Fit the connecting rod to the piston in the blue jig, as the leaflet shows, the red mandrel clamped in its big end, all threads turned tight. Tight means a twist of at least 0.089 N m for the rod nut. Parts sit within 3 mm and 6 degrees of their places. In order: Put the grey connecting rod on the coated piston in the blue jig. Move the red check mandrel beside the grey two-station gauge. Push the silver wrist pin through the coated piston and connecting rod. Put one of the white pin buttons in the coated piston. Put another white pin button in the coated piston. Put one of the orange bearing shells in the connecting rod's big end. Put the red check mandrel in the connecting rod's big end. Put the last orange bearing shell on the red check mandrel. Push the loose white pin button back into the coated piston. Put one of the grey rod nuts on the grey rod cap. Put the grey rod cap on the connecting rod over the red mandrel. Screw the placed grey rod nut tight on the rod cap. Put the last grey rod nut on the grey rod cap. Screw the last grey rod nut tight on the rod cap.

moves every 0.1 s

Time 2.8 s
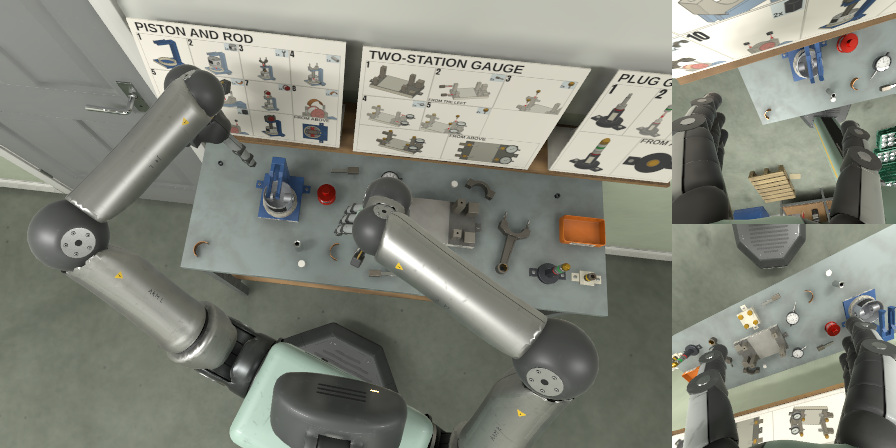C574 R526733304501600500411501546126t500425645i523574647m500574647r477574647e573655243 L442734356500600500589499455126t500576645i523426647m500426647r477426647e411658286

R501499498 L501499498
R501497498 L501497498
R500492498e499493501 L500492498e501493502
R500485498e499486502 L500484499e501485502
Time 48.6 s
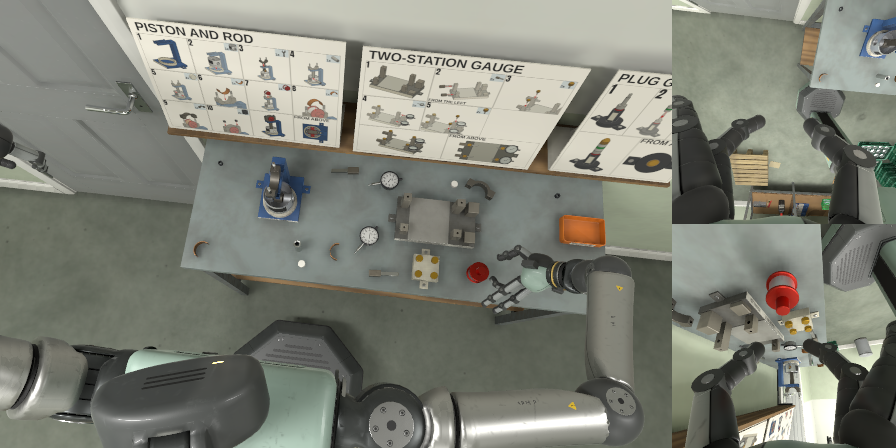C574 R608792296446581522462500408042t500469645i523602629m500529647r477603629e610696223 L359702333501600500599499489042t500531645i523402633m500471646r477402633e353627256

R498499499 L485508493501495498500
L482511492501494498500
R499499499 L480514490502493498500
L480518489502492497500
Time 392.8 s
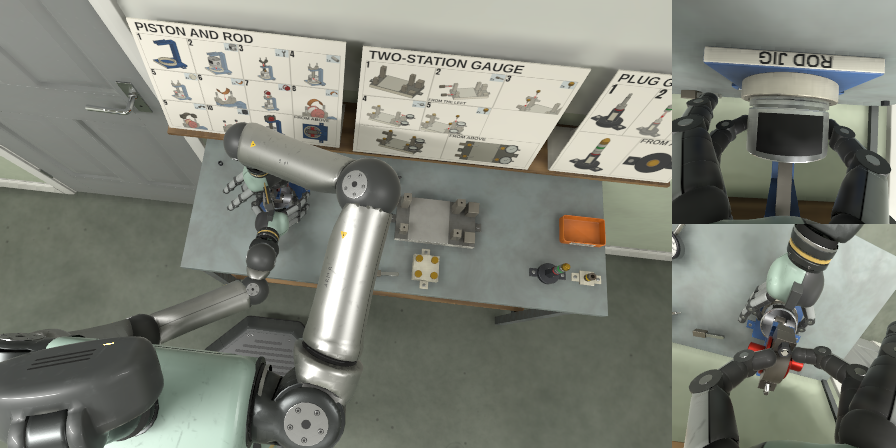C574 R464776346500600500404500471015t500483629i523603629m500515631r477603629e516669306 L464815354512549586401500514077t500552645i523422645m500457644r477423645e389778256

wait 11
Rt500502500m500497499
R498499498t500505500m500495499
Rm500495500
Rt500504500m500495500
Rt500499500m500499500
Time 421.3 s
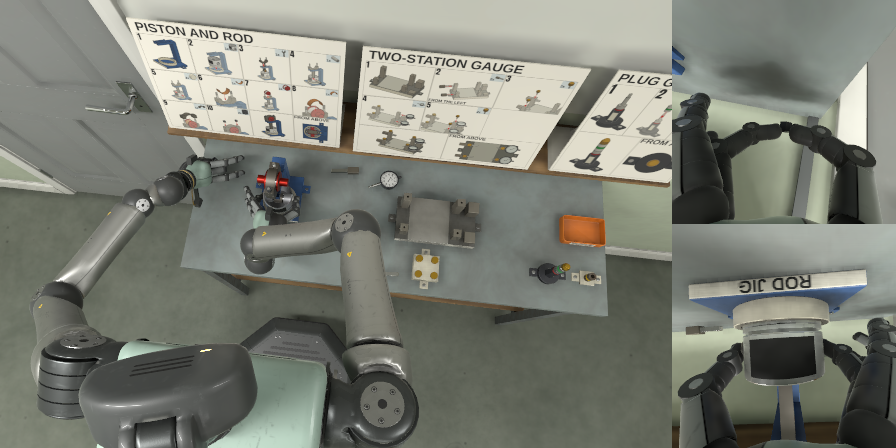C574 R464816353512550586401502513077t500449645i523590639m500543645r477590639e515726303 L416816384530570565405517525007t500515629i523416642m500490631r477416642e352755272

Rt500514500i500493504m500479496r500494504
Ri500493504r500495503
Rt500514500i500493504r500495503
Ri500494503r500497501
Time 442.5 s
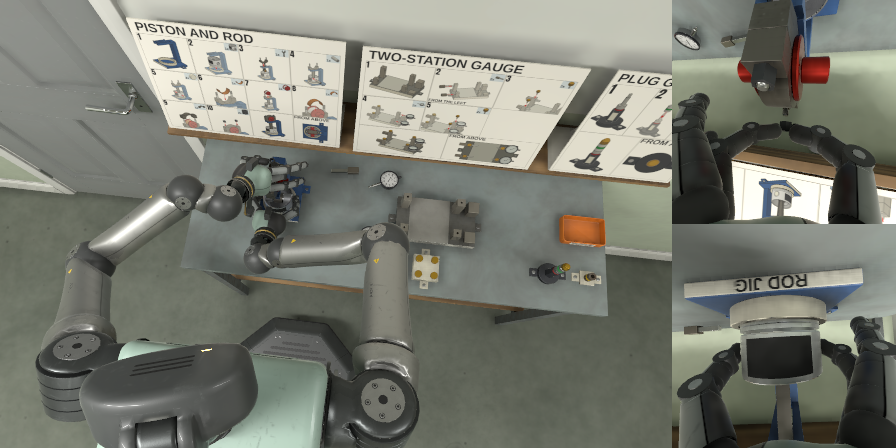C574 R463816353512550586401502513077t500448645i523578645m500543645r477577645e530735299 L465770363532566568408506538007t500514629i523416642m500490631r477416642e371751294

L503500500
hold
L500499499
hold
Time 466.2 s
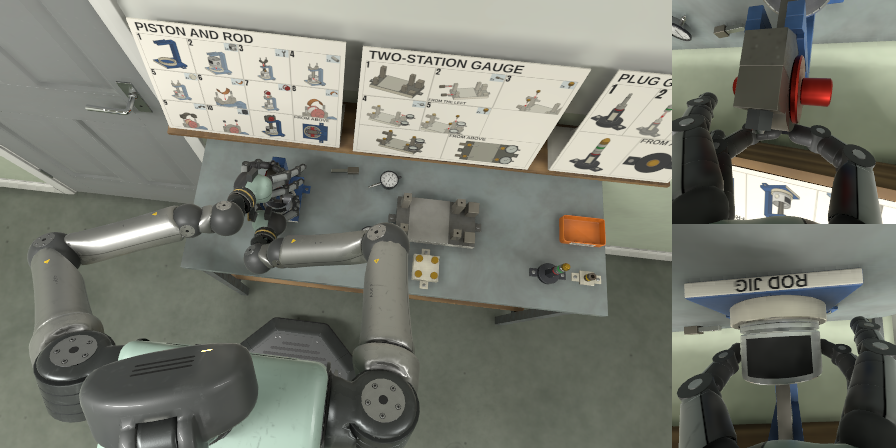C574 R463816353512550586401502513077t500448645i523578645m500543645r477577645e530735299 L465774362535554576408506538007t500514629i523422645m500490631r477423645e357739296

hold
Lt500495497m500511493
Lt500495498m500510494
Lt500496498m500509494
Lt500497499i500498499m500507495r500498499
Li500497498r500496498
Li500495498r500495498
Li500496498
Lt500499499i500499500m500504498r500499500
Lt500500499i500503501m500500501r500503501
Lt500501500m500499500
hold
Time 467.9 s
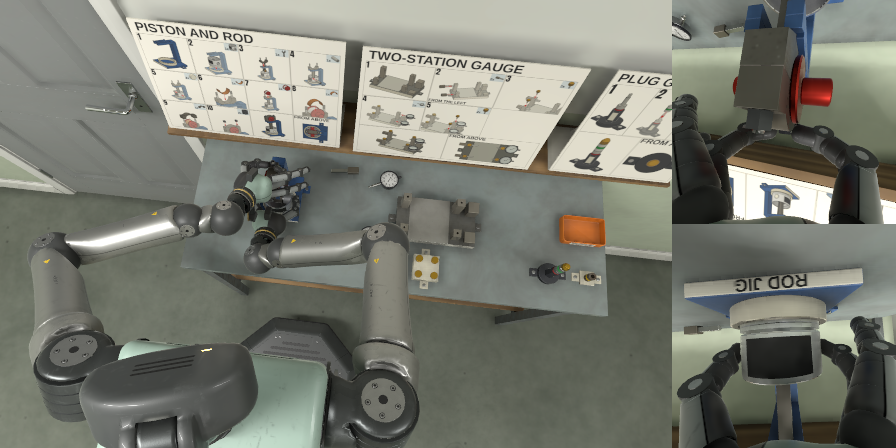C574 R463816353512550586401502512077t500448645i523578645m500543645r477577645e530735299 L465774362535554576408506538014t500517629i523406636m500485631r477407636e357739296

Li500491493
Li500494495r500494495
Lr500497497
L502499499498494501500i500498498
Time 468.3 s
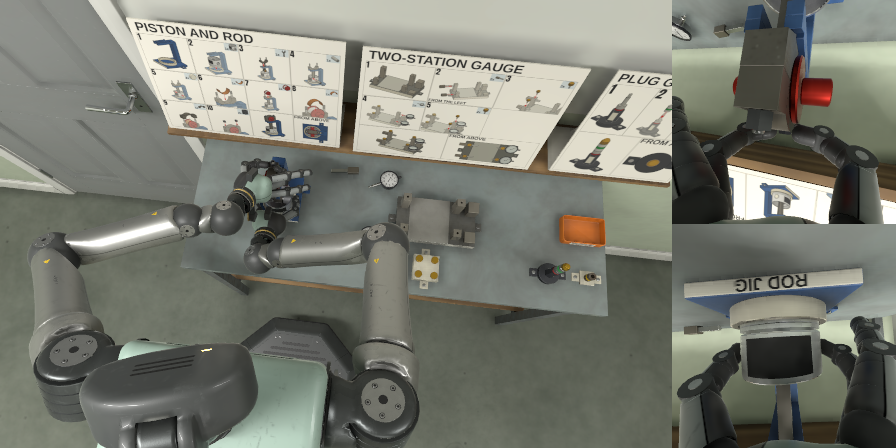C574 R463816353512550586401502512077t500448645i523578645m500543645r477577645e530735299 L465774362535554576408506538014t500517629i523399630m500485631r477399631e357739296

L503497500496484503500r500497497
L505495501494476503500
L505495501493473503500
L504497500494479503500
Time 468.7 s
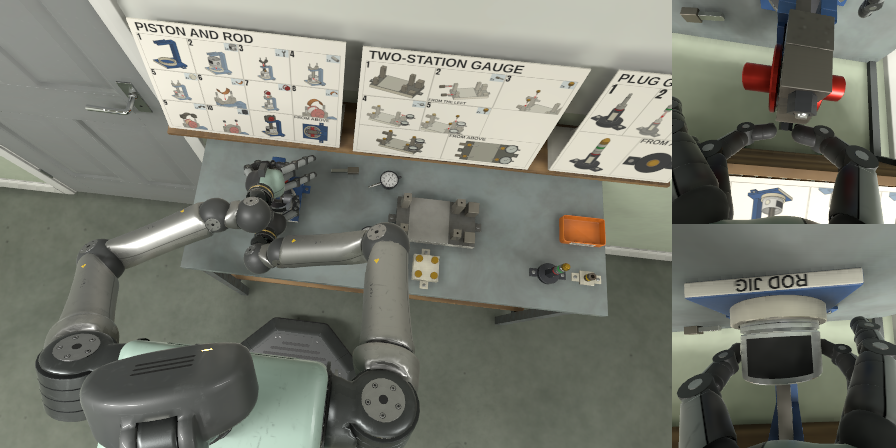C574 R463816353512550586401502512077t500448645i523578645m500543645r477577645e530735299 L465773363509562578400505508014t500517629i523398629m500485631r477400631e375752295

L502498498497490502500
hold
hold
hold
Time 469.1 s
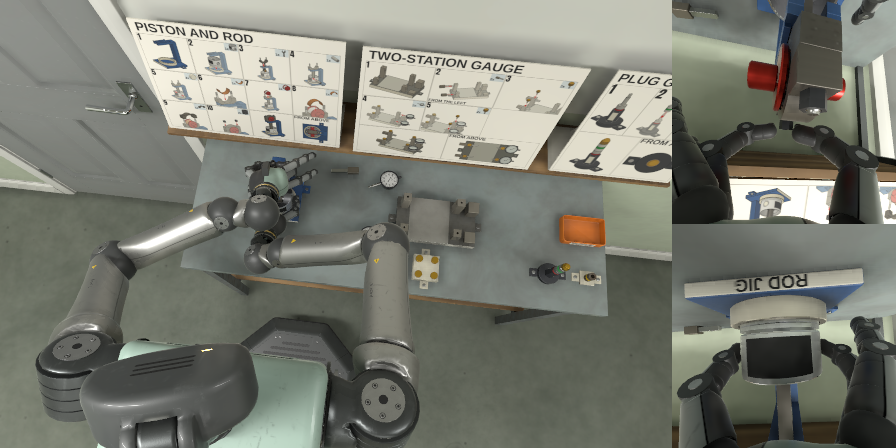C574 R463816353512550586401502512077t500448645i523578645m500543645r477577645e530735299 L465773363501564577400503499015t500517629i523398629m500485631r477400631e381755295

hold
L501499499
hold
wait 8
Lt500496500m500504500r500498498
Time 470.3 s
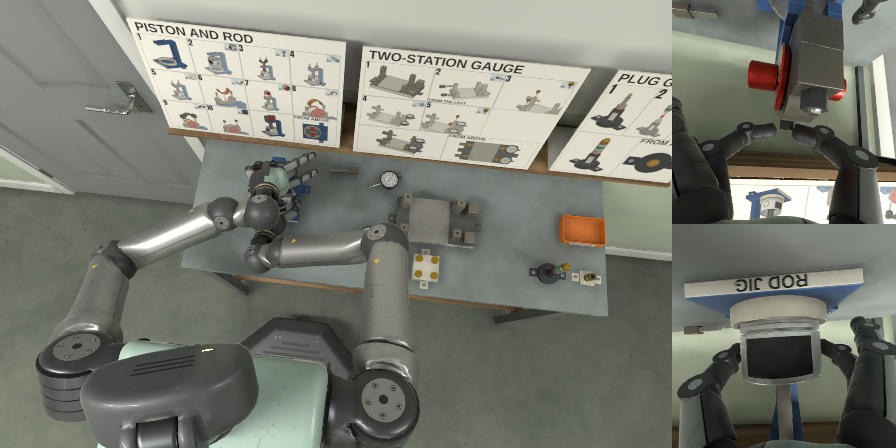C574 R463816353512550586401502512077t500448645i523578645m500543645r477577645e530735299 L466773363501564577400503499015t500517629i523398629m500485631r477400631e381755295

Lt500495500m500505500
Lt500495500m500505500
Lt500500499m500506499
Lt500499499m500502499
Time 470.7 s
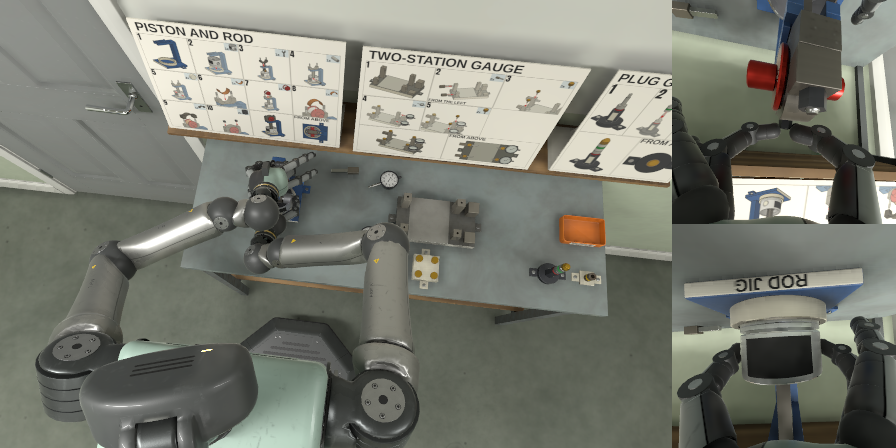C574 R463816353512550586401502513077t500448645i523578645m500543645r477577645e530735299 L465773363501564577400503499009t500515630i523398629m500489631r477400632e381755295

Lt500497497i500502502m500506496r500498498
Lt500494496i500506505m500508495r500502501
Lt500493496m500510494r500505504
Li500506505r500506505
Lt500492496i500506505r500504503
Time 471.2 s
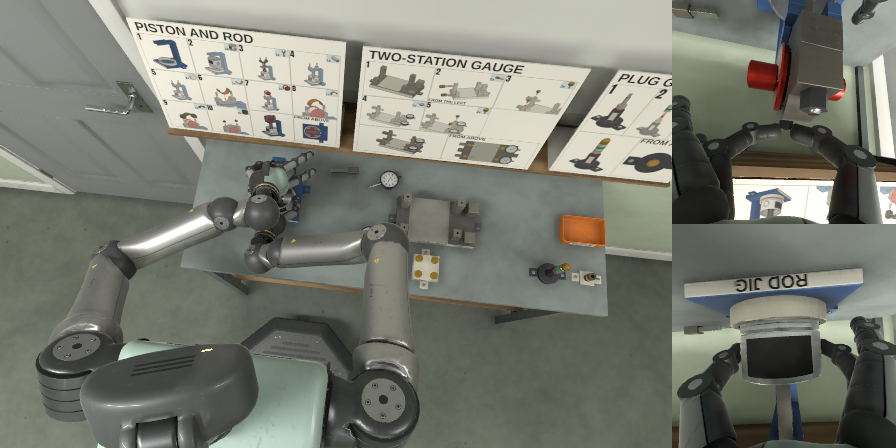C574 R463816353512550586401502513077t500448645i523578645m500543645r477577645e530735299 L466773363501564577400503499008t500515630i523402633m500489631r477406637e381755295

Li500507505r500503502
Li500507505
L500499499500506500500i500507504r500502501
L500500499500520500500i500507504m500511494r500503502
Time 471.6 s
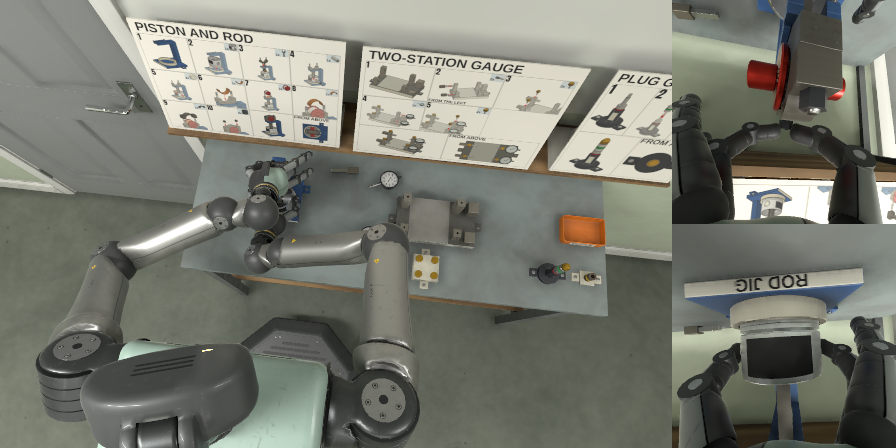C574 R463816353512550586401502513077t500448645i523578645m500543645r477577645e530735299 L466773363502564577400503500008t500515630i523410639m500489631r477410639e380755294

L500499499500531500500i500507504r500504502
L498499500500535500500i500507504r500504502e501530458
L498500501500535500500e499512482
Rt500514499 L498500501500534500500i500504502r500504502
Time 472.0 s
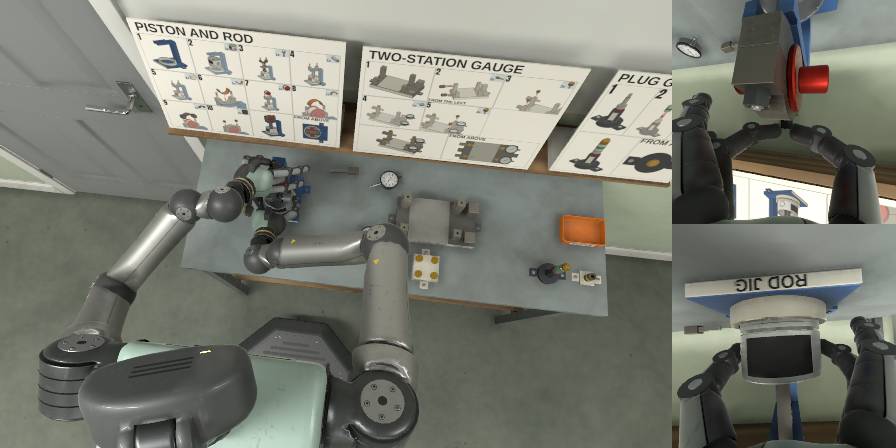C574 R463815353512550586401502513077t500448645i523578645m500543645r477577645e530735299 L465773363540564566413503549007t500515630i523418644m500490631r477415642e377764280

Rt500515499 L498500501499534500500i500503501r500504502
L499501501499535500500
L499500501499528500500i500502501m500510494r500504502
Rt500514500 L500500500499514500500
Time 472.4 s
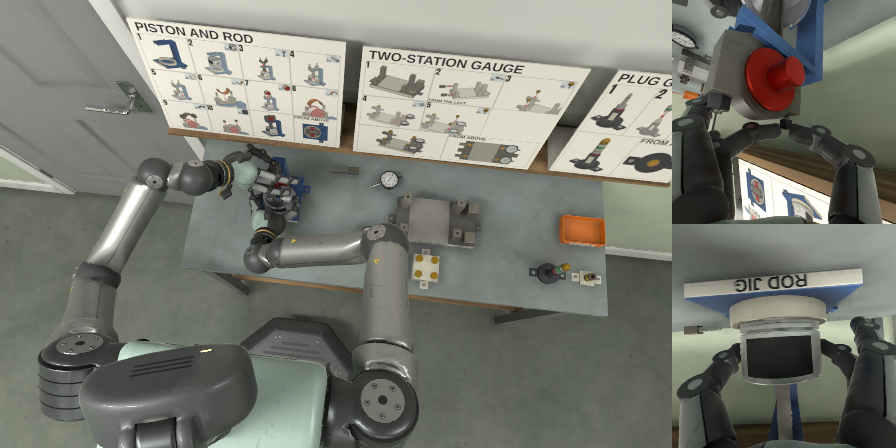C574 R463816353512550586401502513077t500448645i523578645m500543645r477577645e530735299 L465773363566564540446503584007t500514629i523421645m500490631r477419644e370757287

hold
hold
Rt500515499 L501500499500500501500
Lt500495497m500508495r500501500
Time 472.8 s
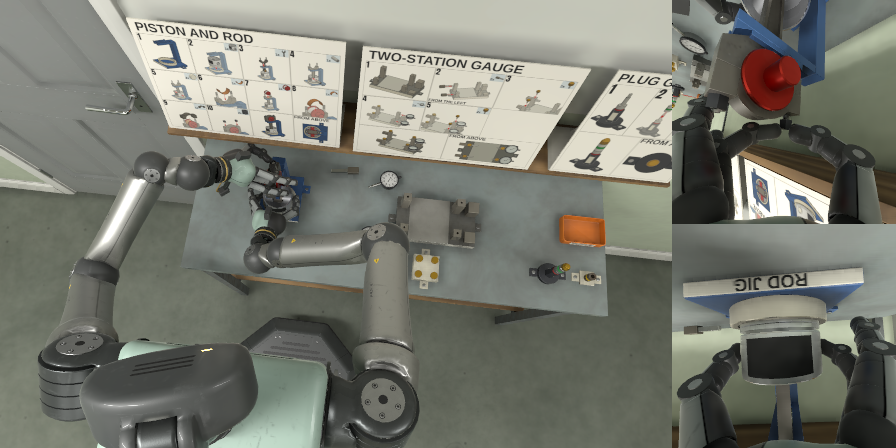C574 R463816354512550586401502513077t500448645i523578645m500543645r477577645e530735299 L465773363567564537449503586007t500514629i523422645m500490631r477421645e370756287

Lt500498499m500503498
Lt500501500m500499500r500499500
Rt500514500 Lr500499500
Lt500502500
Lt500502500m500498500
Rt500515499 Lt500504500m500496500
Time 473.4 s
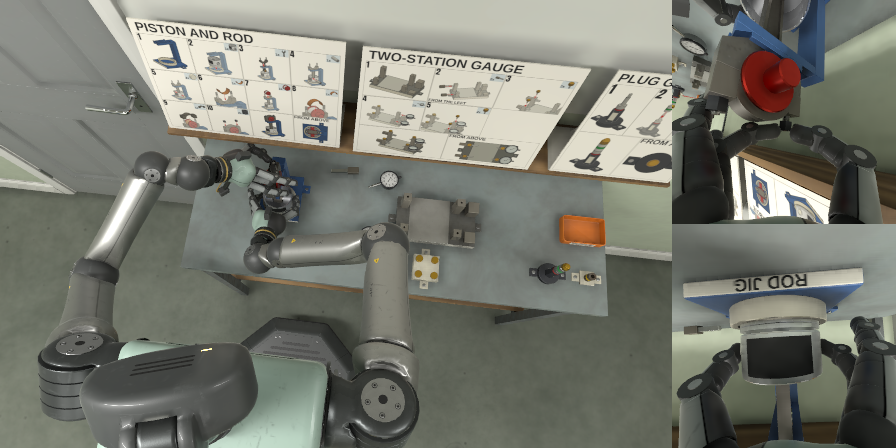C574 R463816354512550586401502513077t500448645i523578645m500543645r477577645e530735299 L465773363567564537449504586009t500516629i523422645m500489631r477420645e370756288

Lt500502500
Lt500501500i500492496m500497500r500493496
Li500486492r500487492
Rt500514500 Lt500499500i500485491r500483489
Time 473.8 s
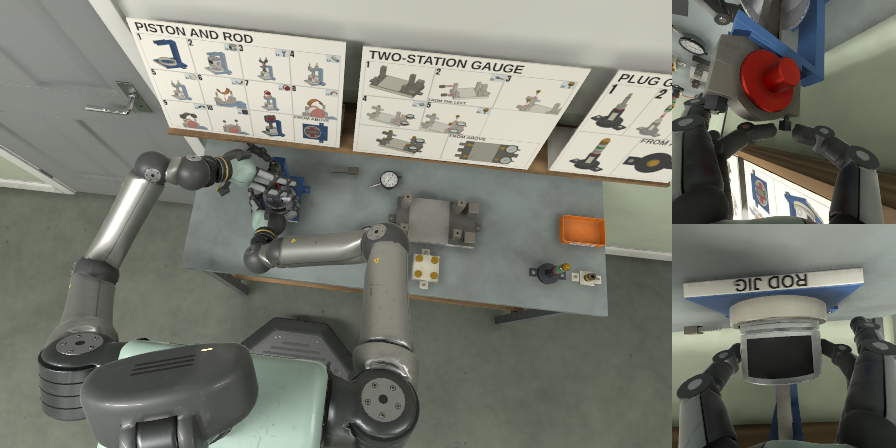C574 R463816354512550586401502513077t500448645i523578645m500543645r477577645e530735299 L465773363567564537449503586015t500517629i523416643m500485631r477415642e370756288

Li500487491r500487491
Li500488491r500489492
Rt500515499 Li500491493r500493494
Li500493495r500495496
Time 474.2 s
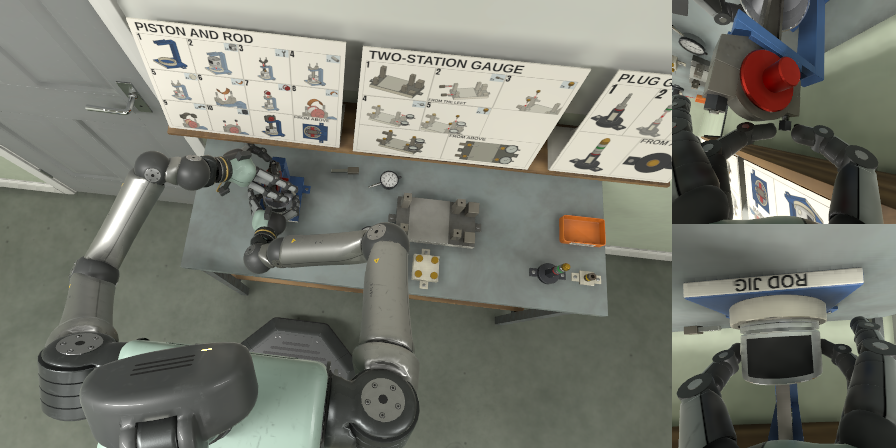C574 R463816354512550586401502513077t500448645i523578645m500543645r477577645e530735299 L465773363567564537449503586014t500517629i523401632m500485631r477399631e370756288

hold
Lr500497497
Rt500514500 Lr500498498
hold
Lr500498498
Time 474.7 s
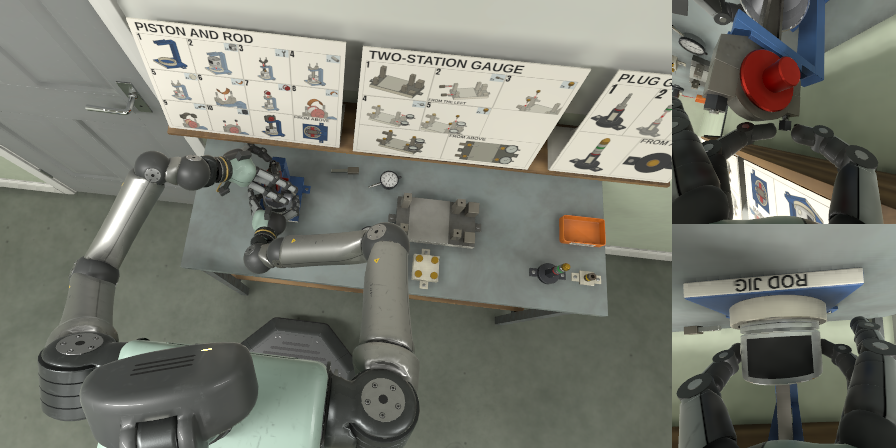C574 R463816354512550586401502513077t500448645i523578645m500543645r477577645e530735299 L465773363567564537449503586014t500517629i523398629m500485631r477399631e370756288

Rt500515500 Lr500497497
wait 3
Rt500515499
hold
hold
Rt500514499
hold
hold
Rt500515500
hold
hold
L502499498501486500500
L504499498501467500500
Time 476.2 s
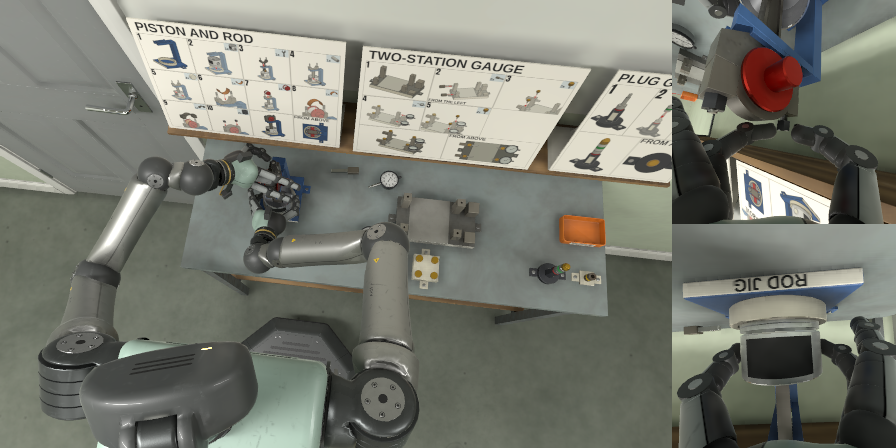C574 R463816354512550586401502513077t500448645i523578645m500543645r477577645e530735299 L465773364563564543442503581014t500517629i523398629m500485631r477399631e370758286

L505498496500459500500
L504497496500458500500
L504498497500458500500e509496513
Rt500515499 L503500497500458500500e505476538
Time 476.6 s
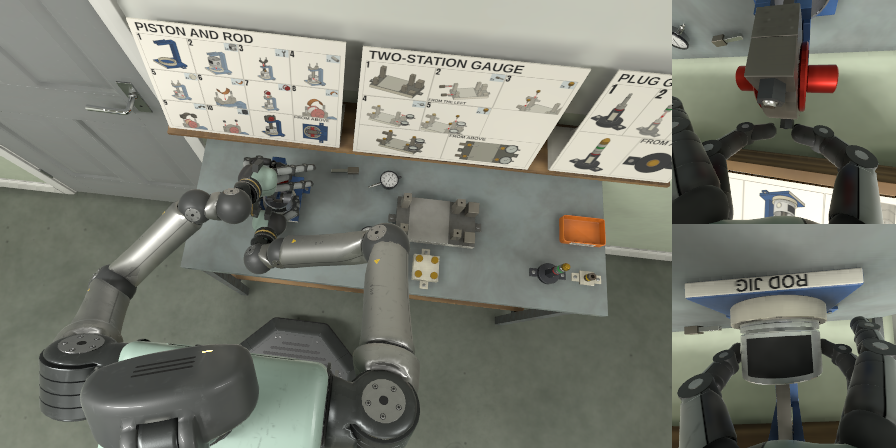C574 R463816353512550586401502513077t500448645i523578645m500543645r477577645e530735299 L466773364522565573403504525015t500517629i523398629m500485631r477399631e378763283

Rm500479497 L501500497501462500500
Rt500514499 L500500497501479501500
L501499498501493501500
L500498498500499500500
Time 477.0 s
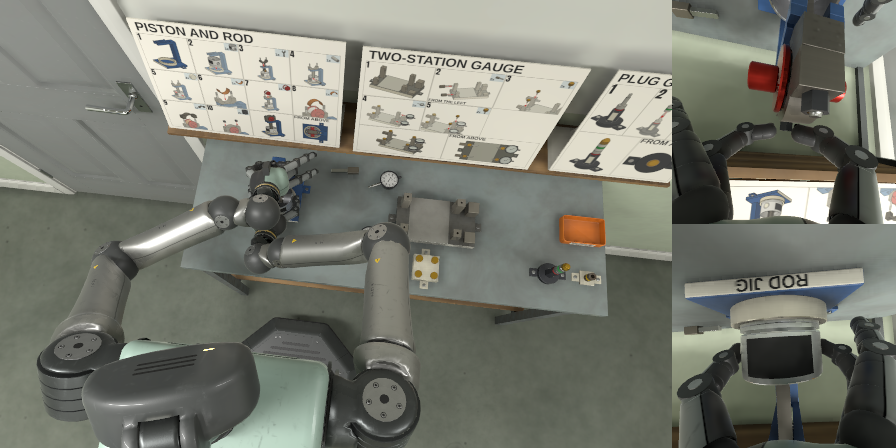C574 R463816353512550586401502512077t500448645i523578645m500543645r477577645e530735299 L466773363501564577400504498015t500517629i523398629m500485631r477399631e381755295

Rt500515500
hold
Rt500514500 L501499499
hold
Rt500515499
hold
hold
Rt500514500
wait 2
Rt500515499
hold
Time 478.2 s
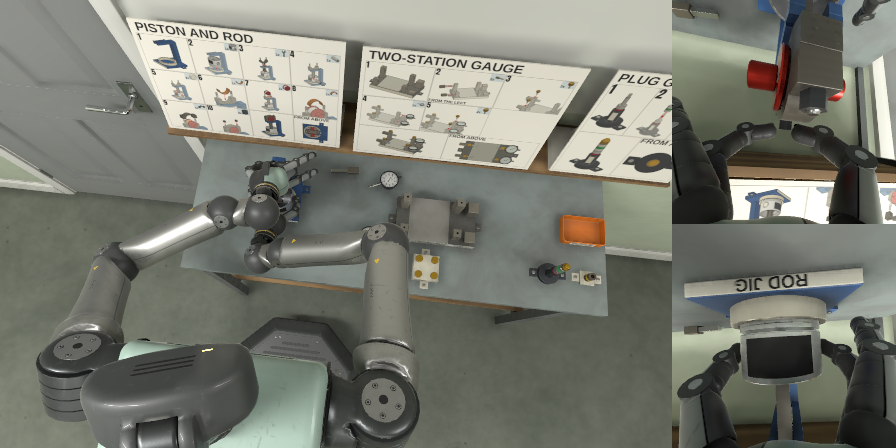C574 R463816353512550586401502513077t500448645i523578645m500543645r477577645e530735299 L466773363501565576400504499015t500517629i523398629m500485631r477399631e382756294

hold
Rt500514500 L501499498t500497500m500504500r500498498
L502500498t500495500m500505500
Lm500505500
Rt500515499 Lt500501500m500506500
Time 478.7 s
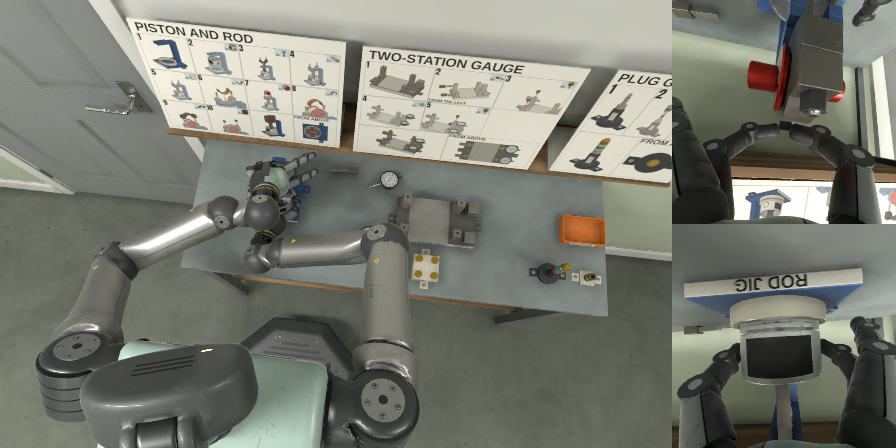C574 R463816353512550586401502513077t500448645i523578645m500543645r477577645e530735299 L466773363501564576400504498008t500514630i523398629m500489631r477400632e382756295

Lt500500499m500501499
Rm500480497 L501499499500503500500t500498498m500504497r500498498
Rt500514500 L500500499500515500500t500496497i500503502m500504496r500501500
Rm500479497 L500499499500527500500t500495498i500504504m500504498r500502501
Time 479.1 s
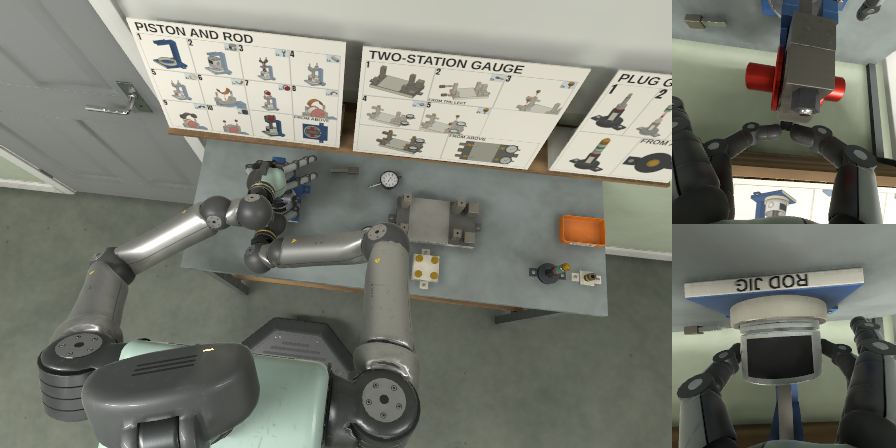C574 R463816353512550586401502513077t500448645i523578645m500543645r477577645e530735299 L466773363513565575401504514008t500515629i523399631m500490630r477402634e379757292

L499499500500533500500i500505504r500502501
Rt500515500 L499499500500535500500t500495498i500506505m500505498r500501500e504522470
Rt500515499m500480497 L499500500500535500500i500506505m500506497r500499500
L499500501500535500500t500494497i500506505m500508496r500499499
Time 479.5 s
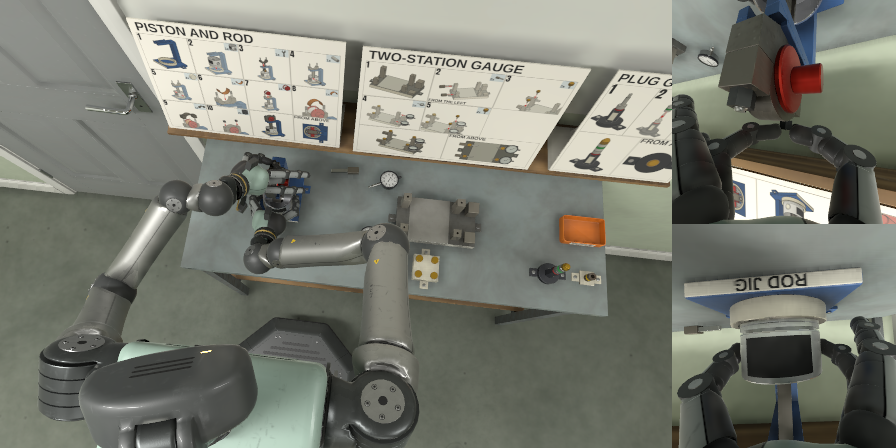C574 R463815353512550586401502513077t500448645i523578645m500543645r477577645e530735299 L466773363545564562417504556007t500515629i523405635m500490631r477408638e377765280

L499501501500534500500i500505504r500500499
Rt500514500 L499501501499532500500t500493496i500503502m500509495r500503502
L500500501499520501500i500502501m500510494r500507504
hold
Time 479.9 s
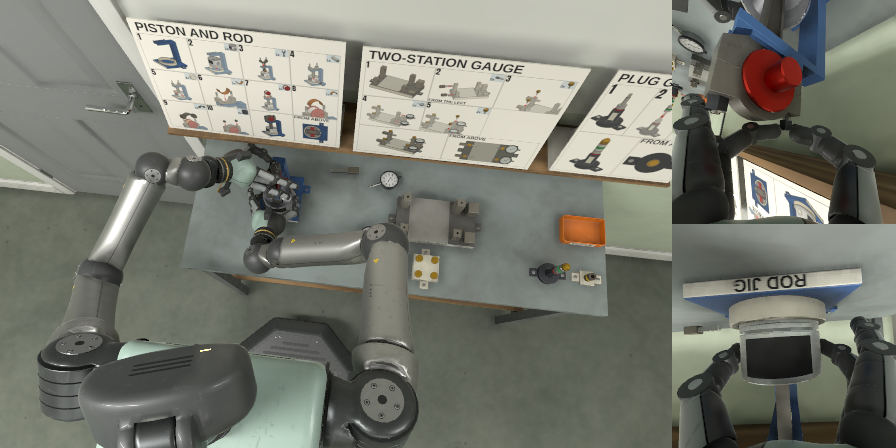C574 R463816353512550586401502513077t500448645i523578645m500543645r477577645e530735299 L465773363567564537449504586007t500515629i523412640m500490630r477411639e372758287

Rt500515499 L503500499500501500500i500501500m500510495r500507504
L503500499500500500500r500507504
Lr500507504
Lt500495498i500497498m500507497r500503502
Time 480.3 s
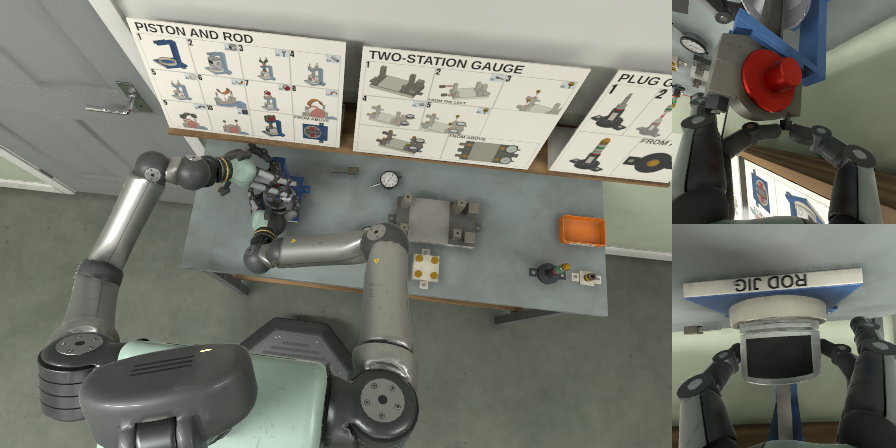C574 R463816353512550586401502513077t500448645i523578645m500543645r477577645e530735299 L465773363567564537449504586007t500515629i523416643m500490630r477419644e372757287

Rt500514500 Lt500499499i500498499m500502499r500498499
Lt500501500m500499500r500495497
Li500498499
Rt500515500 Lt500501500m500498500
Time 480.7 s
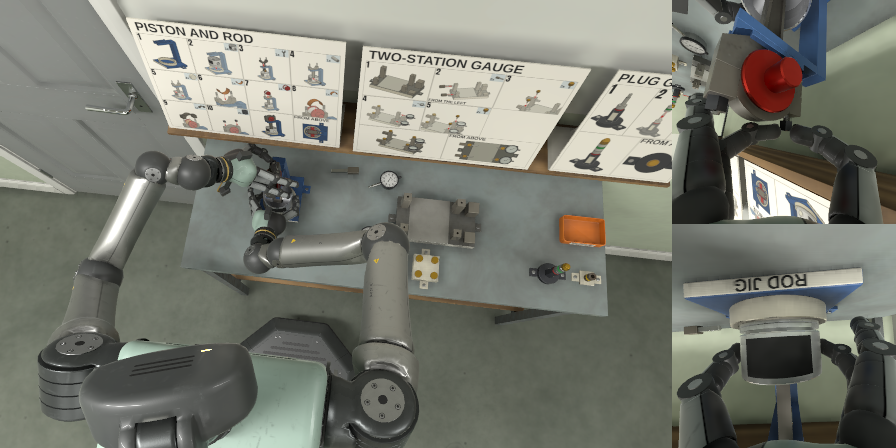C574 R463816353512550586401502513077t500448645i523578645m500543645r477577645e530735299 L465773363567564537449504586009t500515629i523415642m500489630r477415642e372757287

Lt500502500
Lt500503500i500498499m500496500r500498499
Rt500515499 Lt500503500m500497500
hold
Lt500501500i500496497r500497498
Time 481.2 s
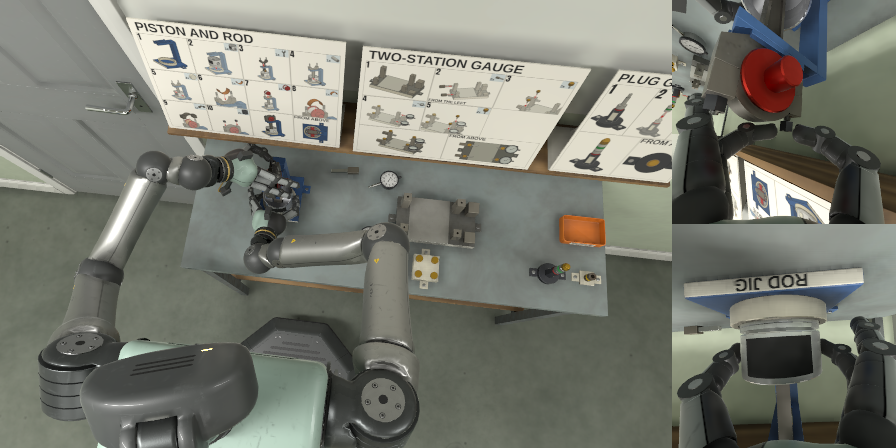C574 R463816353512550586401502513077t500448645i523578645m500543645r477577645e530735299 L466773363567564537449504586015t500518629i523414642m500485630r477413640e372757287

Rt500514500 L501499499500496500500t500499500i500493495r500491494
L502499498500479500500i500488492r500488492
L503499496500463500500i500489492r500489492e518523478
L504497496501458500500t500499500i500492494r500493494e523523479
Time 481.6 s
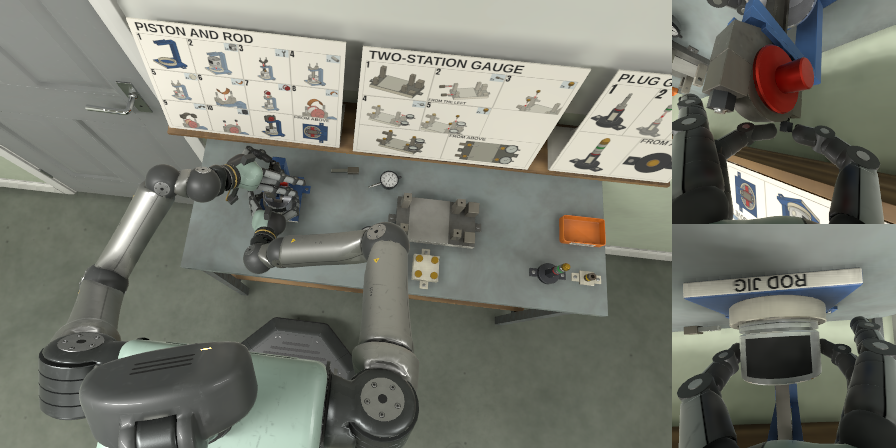C574 R463816353512550586401502513077t500448645i523578645m500543645r477577645e530735299 L466774364554565554427504568015t500518629i523407637m500485630r477402633e375763282

Rt500515499 L504497497501459500500r500496496e512506497
L503499497500460500500t500499500i500496497e500485523
L502500497500460500500
L501500497500467501500t500498500i500496497
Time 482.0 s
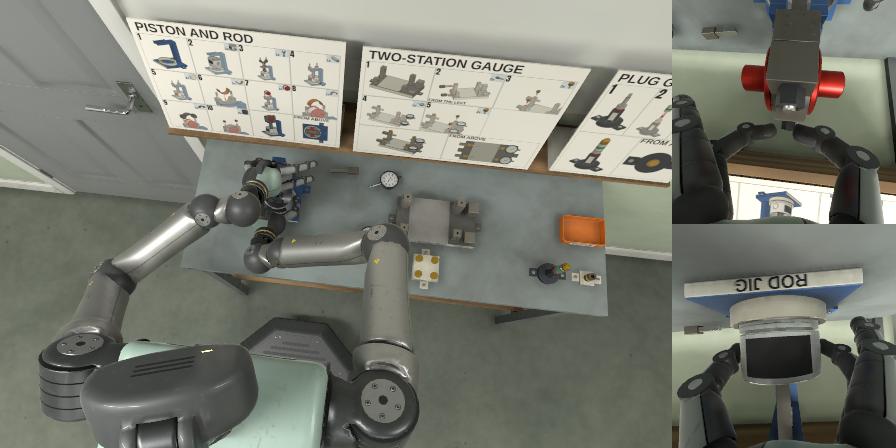C574 R463816353512550586401502513077t500448645i523578645m500543645r477577645e530735299 L466773364514565575401505515015t500518629i523404635m500485630r477399630e379760289

Rt500514500 L500499498501482501500i500496496
Lt500498500i500496496
Rt500515500 L499499498500499500500
L500499498i500497498
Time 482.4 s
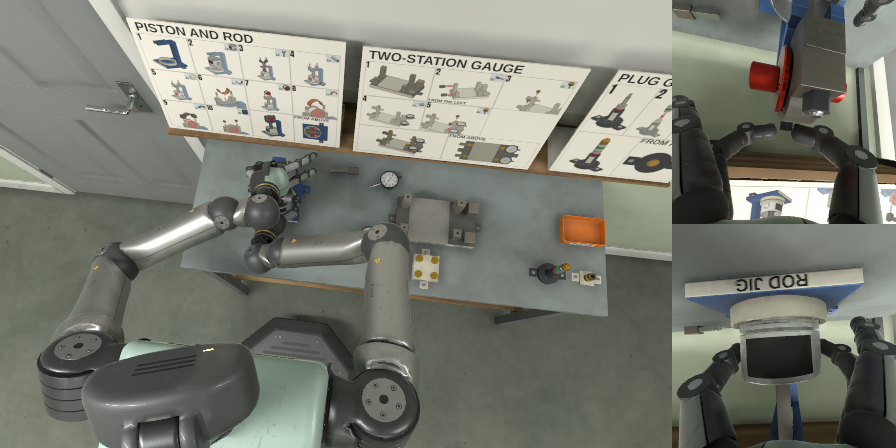C574 R463816353512550586401502513077t500448645i523578645m500543645r477577645e530735299 L466773363502565576400504499014t500516629i523403634m500485630r477398629e382756294

hold
Lt500501500i500496496
Li500497497
Rt500515499
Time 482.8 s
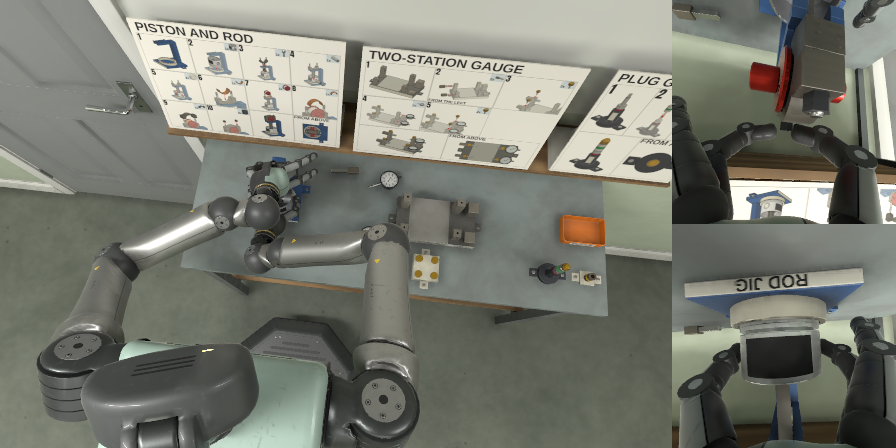C574 R463816353512550586401502513077t500448645i523578645m500543645r477577645e530735299 L466773363502565576400504499014t500517629i523400631m500485630r477398629e382756294

hold
hold
Rt500514500
hold
hold
Rt500515500
Rt500515499
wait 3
Rt500514500 Lt500499500i500499499m500501500r500499500
Lt500495500m500504500
L500498499m500505500
Rt500515500 Lt500500499
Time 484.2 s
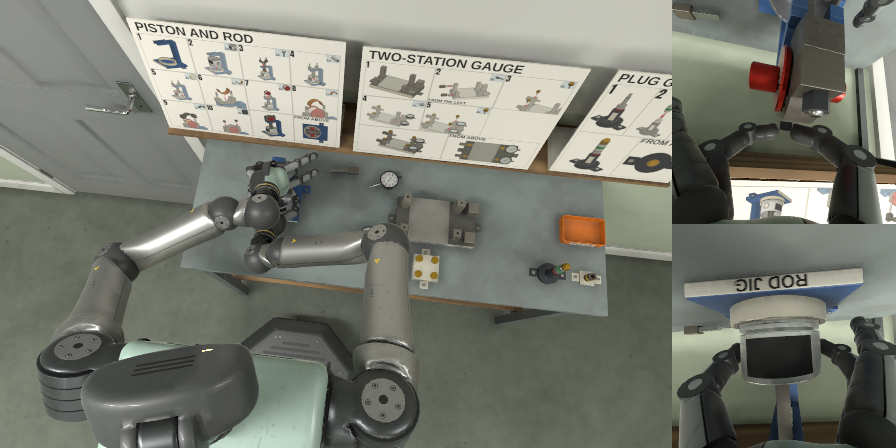C574 R463816353512550586401502513077t500448645i523578645m500543645r477577645e530735299 L466773363502565576400504499011t500516629i523398629m500487630r477397629e382756294

Lt500501499m500505500
Rt500515499 L502499499t500500499m500501500
Lt500496499i500502502m500504498r500502502
Lt500496498i500504504r500504503
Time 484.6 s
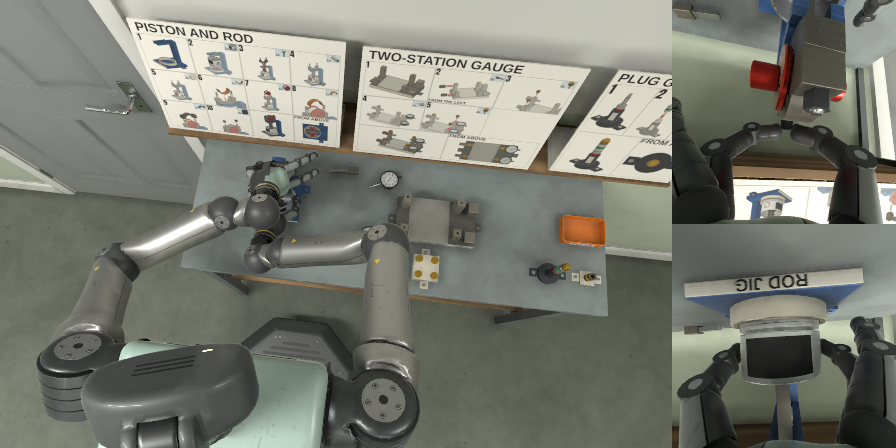C574 R463816353512550586401502513077t500448645i523578645m500543645r477577645e530735299 L466773363502565576400504499008t500516629i523398629m500490631r477398629e382756294

Lt500495498i500505505m500504497r500505504
Rt500514500 Lt500495498i500506505m500505497r500505504
Li500505504m500506496r500506505
Lt500494497i500504503m500507496r500506505
